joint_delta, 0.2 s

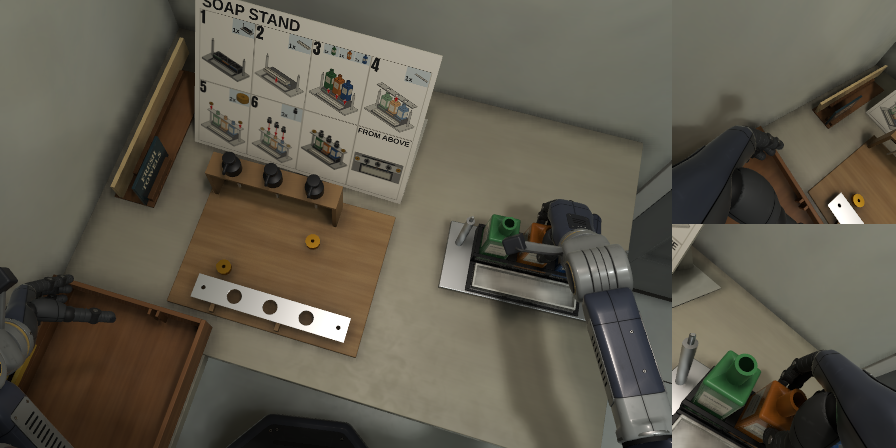R joints 74 61 -94 83 47 -47 26, 541 -389 114, 1 1 -100, 99 -12 1, 43, tips 15 17 124, 24 75 125, 6 75 125, -10 43 56, -22 42 51. L joints 39 -8 6 134 22 -98 44, 340 303 197, 36 -56 -75, -44 -81 39, 96, tips 15 12 123, 21 -106 124, 4 -106 125, -13 -107 122, -28 -104 102. Torso joints 670. Base. Camera 173 -94 1072, 35 5 -94, 11 -99 -1

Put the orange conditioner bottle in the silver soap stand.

R500501501501501499500502t500498500i500502500m500502500r500500500l500500500 B500500500
